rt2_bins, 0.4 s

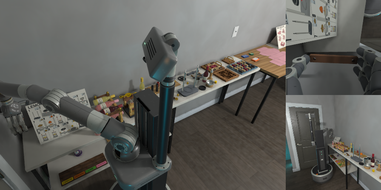R 559 -555 1037, 1 1 -100, 6 100 1, 131, tips 0 -77 176, 30 71 179, 0 78 178, -30 72 179. Base. Camera 273 565 1906, -39 -68 -62, -86 50 -1

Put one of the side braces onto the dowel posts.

0 74 131 138 127 129 72 59 128 128 128 128 128 128 128 128 128 128 128 128 128 128 128
